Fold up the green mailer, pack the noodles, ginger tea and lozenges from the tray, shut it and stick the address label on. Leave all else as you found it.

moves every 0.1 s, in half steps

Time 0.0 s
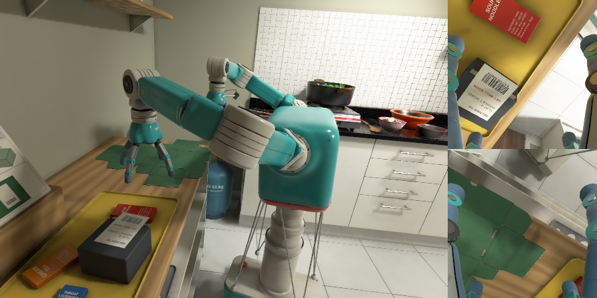C523 R497574488500600499468499405126t500427623i572500623m500572623r428500623e524532554 L458579397500600500533500595126t500573623i573500623m500427623r427500623e513539352

R501498499 L501498499
R501494499 L503494500
R503484500e494504500 L503484500e499494499
R503472500e492502500 L503472500e497484497
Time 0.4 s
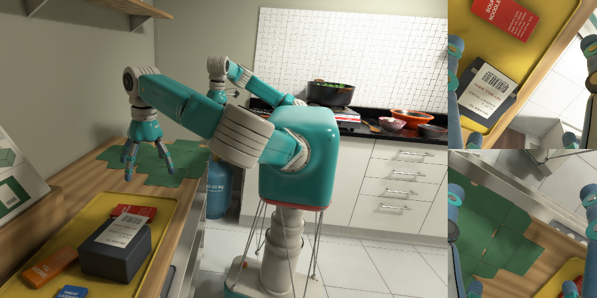C523 R497571488501600499468499405126t500427623i572500623m500572623r428500623e524532554 L458576397500600500533500595126t500573623i573500623m500427623r427500623e513538352

R503462500e492490497 L501462499e497474497
R501454499e496480496 L501454499e499466499
R501446499e499474493 L501446499e499462501
R503448500e499474493 L503448500e499466501
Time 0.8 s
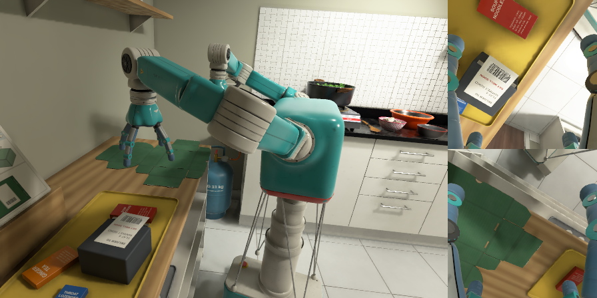C523 R498561488501600499468499405126t500427623i572500623m500572623r428500623e523528553 L458566397500600500533500595126t500573623i573500623m500427623r427500623e513531352

R503458500501500501500e499474496 L501458501e499468499
R500458500e500470497 L500456500e499464499
R500456500e500468497 L501454499e500462500
R501458499e500470497 L503458500e501464499
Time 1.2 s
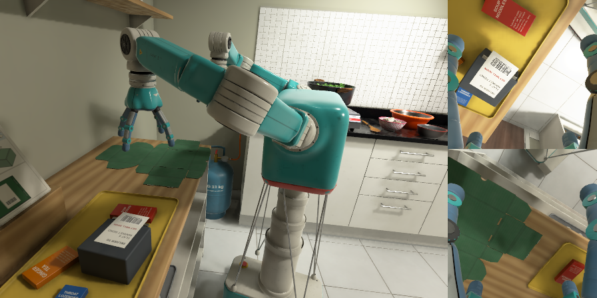C523 R497552488500600500467500405126t500427623i572500623m500572623r428500623e523521552 L458557397500600500533500595126t500573623i573500623m500427623r427500623e512523352

R501458499e500470497 L500460500e500464500
R500458500e500470497 L500458500e499466499
R501458501e500468500 L503456500e499466499
R503458500e500468500 L503458500e499462499
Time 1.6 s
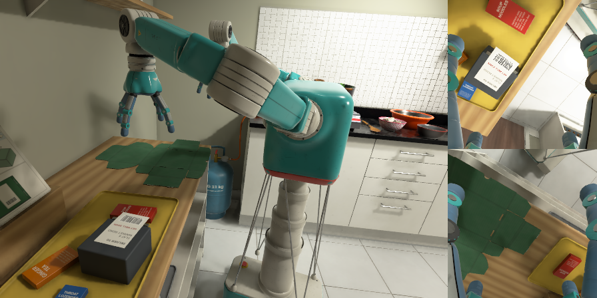C523 R497543489500600500468500405126t500427623i572500623m500572623r428500623e523514552 L458548397500600500533500595126t500573623i573500623m500427623r427500623e512515352

R501456499e500468497 L501458499e500462500
R501458499e500470497 L500458500e499466499
R501458499e499470499 L500458500e497466500
R501454499e500468497 L501454499e497464500
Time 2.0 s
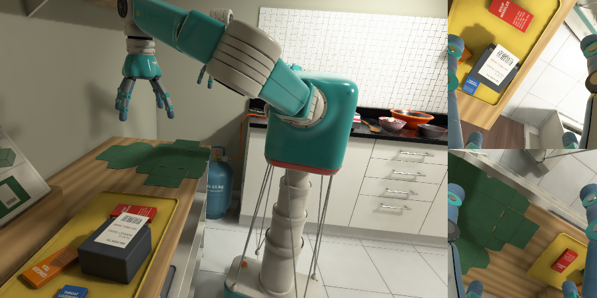C523 R497535488500600500468500405126t500427623i572500623m500572623r428500623e523507551 L458540397500600500533500595126t500573623i573500623m500427623r427500623e511507352

R501456501e497472497 L503456500e497468500
R501466501e497478500 L503466500e497472497
R501474499499500499500e497484500 L500476500e497476497
R501486499e496496498 L500486500e499488499
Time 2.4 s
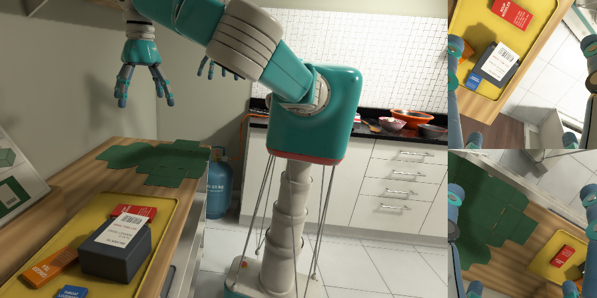C523 R497528488501600499468499405126t500427623i572500623m500572623r428500623e522502550 L458533397500600500533500595126t500573623i573500623m500427623r427500623e511501352

Re497504497 Le497502500
hold
hold
hold
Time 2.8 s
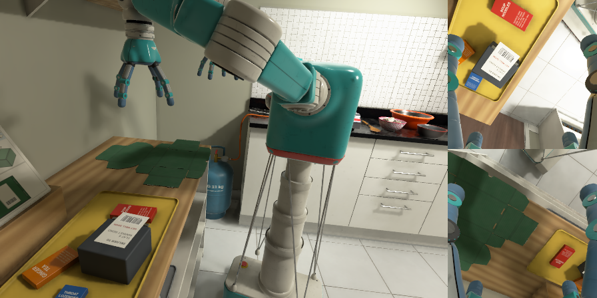C523 R497528488501600499468500405126t500427623i572500623m500572623r428500623e522502550 L458533397500600500533500595126t500573623i573500623m500427623r427500623e510501352

hold
B500500497
B500500491
B500500481
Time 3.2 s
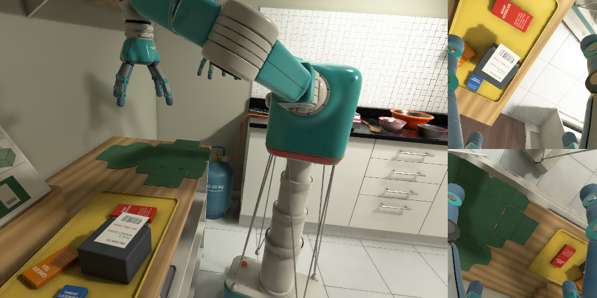C523 R497528490501600499466500406126t500427623i572500623m500572623r428500623e522502550 L456533398500600500534500594126t500573623i573500623m500427623r427500623e509501352

B500500470
L503496503 B500499461
R500498503 B500497454
B500496447
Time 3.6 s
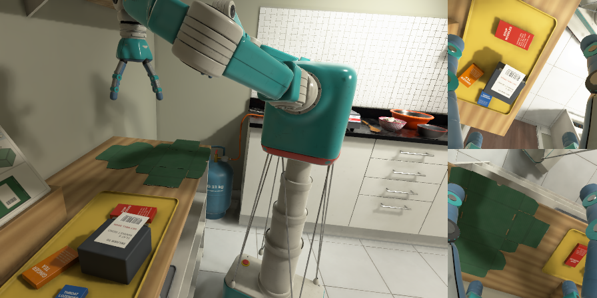C523 R499528499500600499455499411126t500427623i572500623m500572623r428500623e530502556 L448533414500600500545500589126t500573623i573500623m500427623r427500623e496501360

B500495439
B500493435
B500491431
L499498501 B500489426
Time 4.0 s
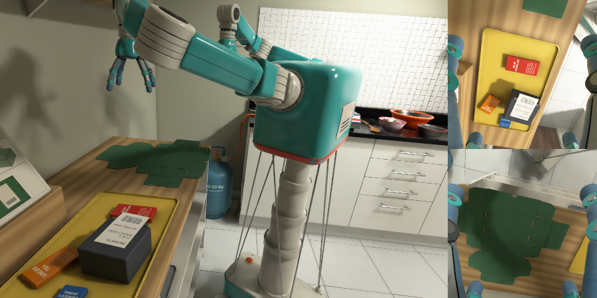C523 R504528512500600499441499420126t500427623i572500623m500572623r428500623e546502563 L438533436500600500559500580126t500573623i573500623m500427623r427500623e475501377

R503496500 L501498501 B501487421
B502484419
B502482420
B502480425
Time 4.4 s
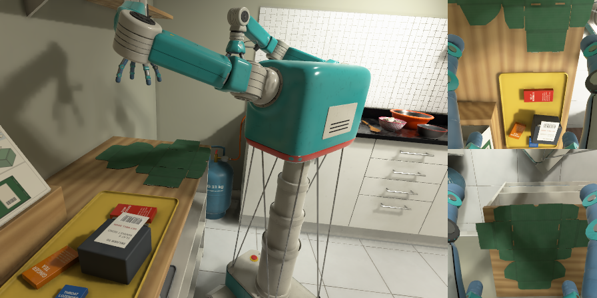C523 R515528532500600499421499439126t500427623i572500623m500572623r428500623e567502569 L431533477500600500579500561126t500573623i573500623m500427623r427500623e452501406

B501477428
B501474434
B501472435
B501469439
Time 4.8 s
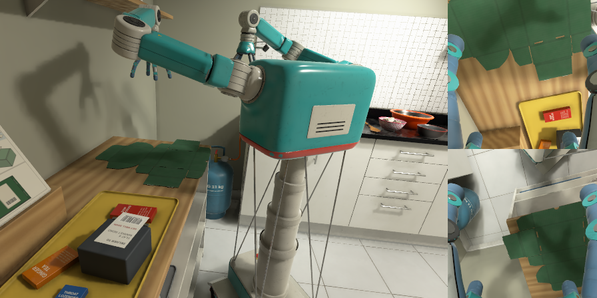C523 R527527545500600499409499458126t500427623i572500623m500572623r428500623e586502570 L433533510500600500591500542126t500573623i573500623m500427623r427500623e438501437

B501468447
B500465456
B499463467
L500496494 B499461470
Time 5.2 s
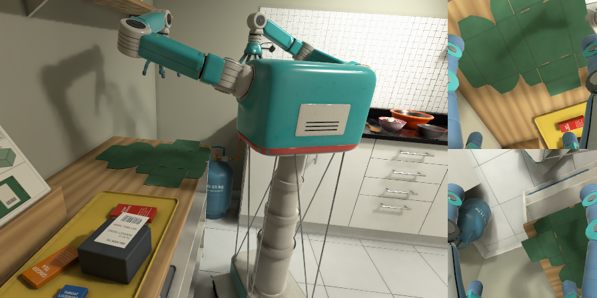C523 R536528552500600499404499472126t500427623i572500623m500572623r428500623e599502568 L438533532500600500596500528126t500573623i573500623m500427623r427500623e432501461

B499460475
L501498501 B498459487
B497458494
B502458496
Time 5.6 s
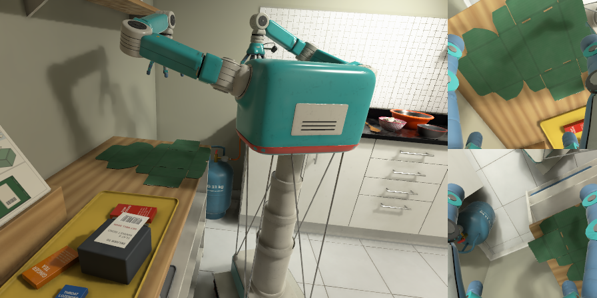C523 R538528555500600499403499475126t500427623i572500623m500572623r428500623e603502568 L440533538500600500597500525126t500573623i573500623m500427623r427500623e431501469

L502496493 B515458496
B530459512
R494504514 B540460520
B543461521
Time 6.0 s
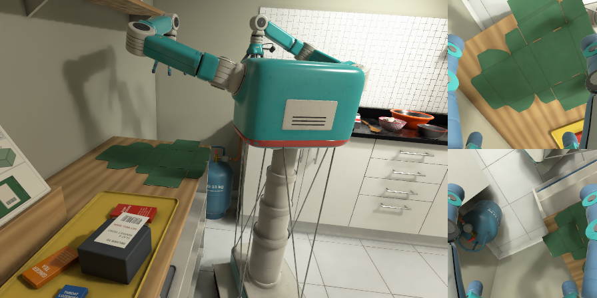C523 R538528573500600499402500480126t500427623i572500623m500572623r428500623e605502580 L439533560500600500598500520126t500573623i573500623m500427623r427500623e428501488

B539462522
L505492490 B528462523
B513462524
B502462527
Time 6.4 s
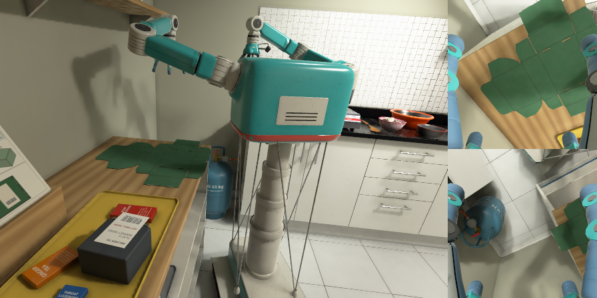C523 R535528583500600499402499478126t500427623i572500623m500572623r428500623e602502593 L436533568500600500598500522126t500573623i573500623m500427623r427500623e425501500

R500494489 B498463529
B496465521
B496466523
B497466531
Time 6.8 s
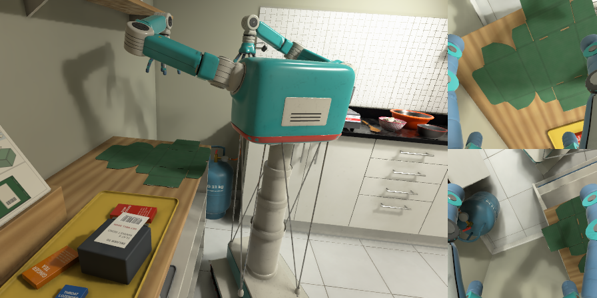C523 R530528579500600499404499471126t500427623i572500623m500572623r428500623e595502595 L433533557500600500596500529126t500573623i573500623m500427623r427500623e427501488

B496467540
B496469545
L500496494 B496472542
R500500506 B496473554
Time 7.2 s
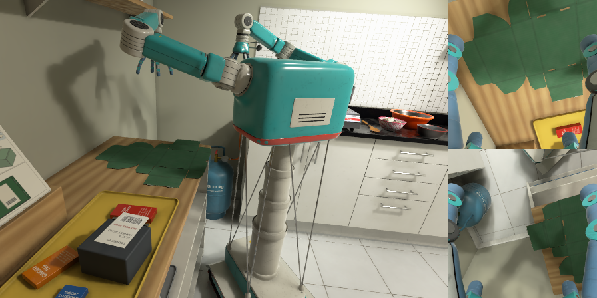C523 R522527572500600499409499458126t500427623i572500623m500572623r428500623e583502597 L428532537500600500591500542126t500573623i573500623m500427623r427500623e431501468

B496474565
R500496492 L500496492 B497476568
B497480566
B497482573
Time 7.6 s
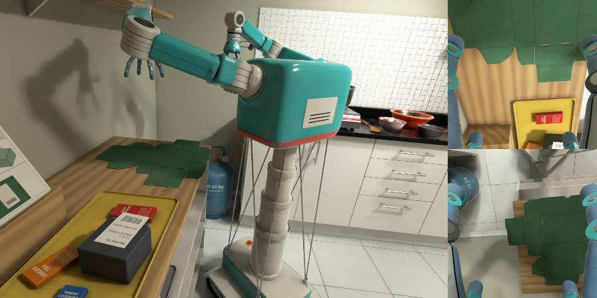C523 R511527560500600499419499441126t500427623i572500623m500572623r428500623e566502596 L426532507500600500581500559126t500573623i573500623m500427623r427500623e443501440

B499483583
R500496494 L502496493 B499486582
B499489580
L500498500 B500492581
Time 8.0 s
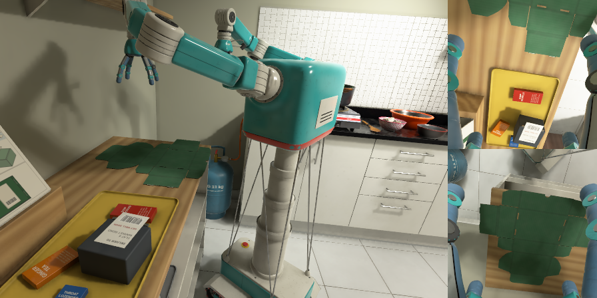C523 R500527541500600499438500422126t500427623i572500623m500572623r428500623e546502592 L432532468500600500562500578126t500573623i573500623m500427623r427500623e464501411

B501494584
B501496582
B502499576
B503502572
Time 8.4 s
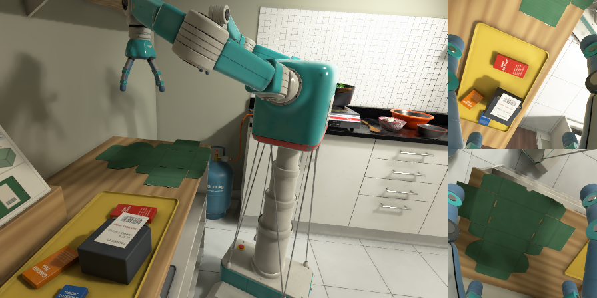C523 R494527524500600499458500409126t500427623i572500623m500572623r428500623e527502583 L446532436499600500542500591126t500573623i573500623m500427623r427500623e490501388

R499500501 B503504571
B503505569
B502508560
B502510551
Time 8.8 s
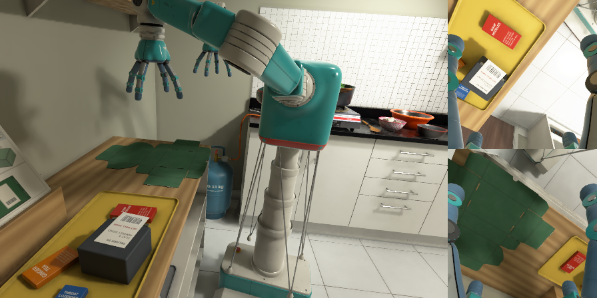C523 R491528509501600499476500403126t500427623i572500623m500572623r428500623e511502573 L461533413500600500524500597126t500573623i573500623m500427623r427500623e515501375

L497498503 B501512545
B501513538
B500515529
B499516521
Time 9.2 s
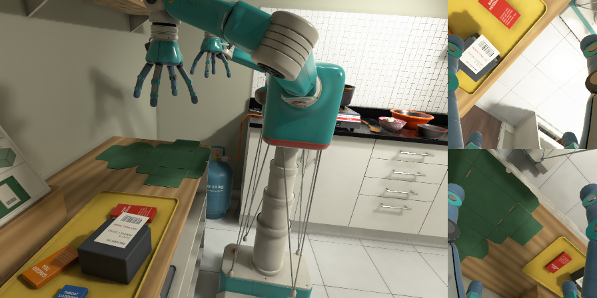C523 R490528500501600499487500401126t500427623i572500623m500572623r428500623e502502566 L470533402500600500513500599126t500573623i573500623m500427623r427500623e530501369

B499517516
R504496502 L503496500 B498518510
hold
hold
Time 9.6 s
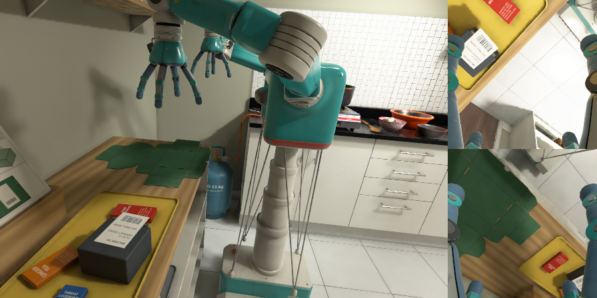C523 R490528499501600499489500401126t500427623i572500623m500572623r428500623e501502564 L472533401500600500511500599126t500573623i573500623m500427623r427500623e533501368

hold
hold
hold
hold
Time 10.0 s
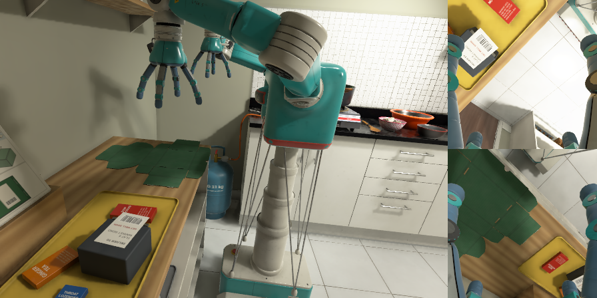C523 R490528499501600499489499401126t500427623i572500623m500572623r428500623e501502564 L472533401500600500511500599126t500573623i573500623m500427623r427500623e533501368

hold
hold
hold
B500500500
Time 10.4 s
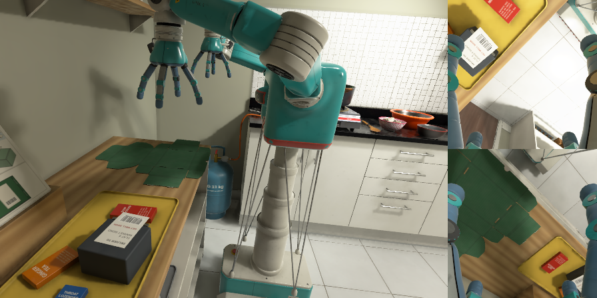C523 R490528499501600499489499401126t500427623i572500623m500572623r428500623e501502564 L472533400500600500511500599126t500573623i573500623m500427623r427500623e534501368

Lt500503499i503500499m500497499r497500499
Lt500512494i512500494m500488494r488500494
Lt500523485i523500485m500477485r477500485
Lt500527479i527500479m500473479r473500479
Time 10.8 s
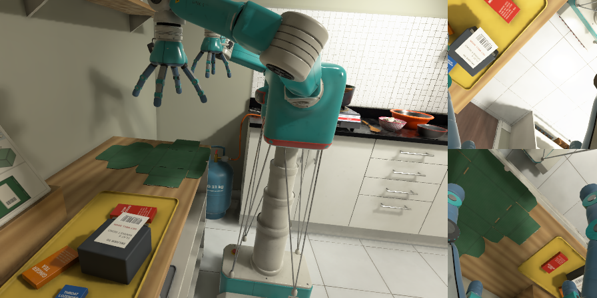C523 R490528499501600499490499401126t500427623i572500623m500572623r428500623e501502564 L472533400500600500511500599126t500590613i588500615m500412615r412500615e534501368

Lt500520482i522500481m500478481r478500481
hold
hold
hold
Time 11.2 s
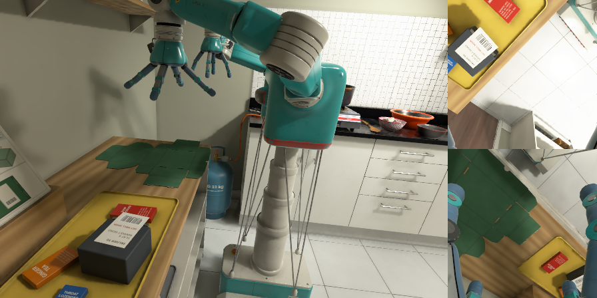C523 R490528499501600499490499401126t500427623i572500623m500572623r428500623e501502564 L472533400500600500511500599126t500605599i604500600m500396600r396500600e534501368

hold
Rt500497499i503500499m500503499r497500499
Rt500488494i513500494m500513494r487500494
Rt500477485i524500485m500524485r476500485
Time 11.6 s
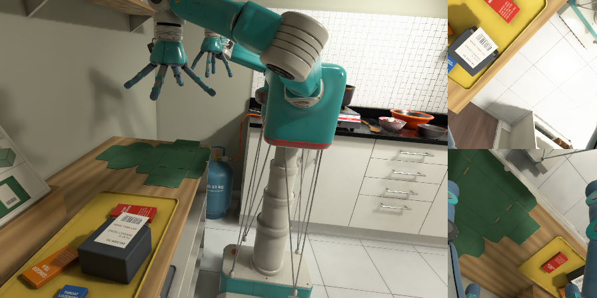C523 R490528499501600499490499401126t500423622i577500622m500577622r423500622e501502564 L472533400500600500511500599126t500605599i604500600m500396600r396500600e534501368

Rt500473479i527500479m500527479r473500479
Rt500480482i521500481m500521481r479500481
hold
hold
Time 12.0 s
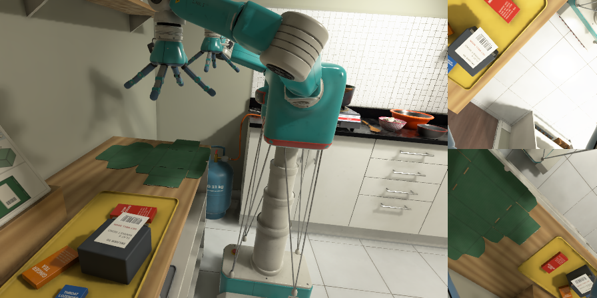C523 R490528499501600499490499401126t500396600i604500601m500604601r396500601e501502564 L472533400500600500511500599126t500605599i604500600m500396600r396500600e534501368

hold
hold
hold
L499500501499502501500
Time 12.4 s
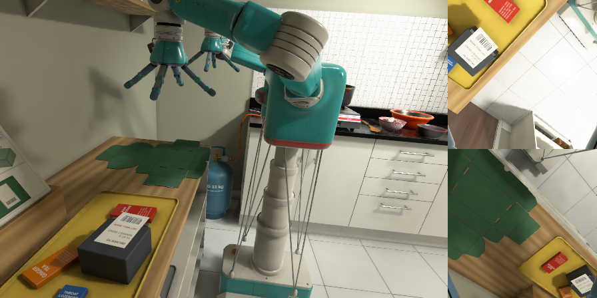C523 R490528499501600499490499401126t500396600i604500600m500604600r396500600e501502564 L472533400500600500511500599126t500605599i604500600m500396600r396500600e534501368

L493506501497506503500
L486510502494512505500
L480516505493516507500
L474520507490520510500
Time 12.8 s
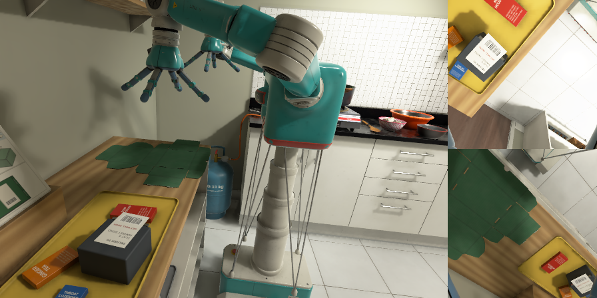C523 R490528499501600499490499401126t500396600i604500600m500604600r396500600e501502564 L468536401495600495520505598126t500605599i604500600m500396600r396500600e532502369

L470524509487524509500
L464528511484530512500
L458530517482536513500
L454534521481540515500e471526507
